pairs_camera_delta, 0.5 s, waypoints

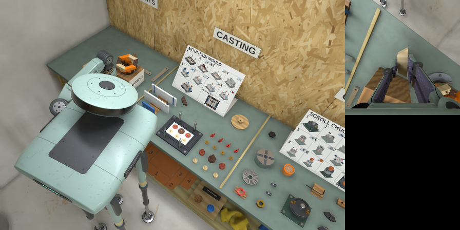R -382 -172 1603, -5 59 81, -100 -10 1, 23. Base. Camera 1318, 5 -59 -81

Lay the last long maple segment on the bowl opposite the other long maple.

position x=-26 y=-66 z=-22 rotation rx=+1.7 ry=-23.3 rz=-32.2 grip=-10 | base forward=+0 left=+0 turn_left=+0.0
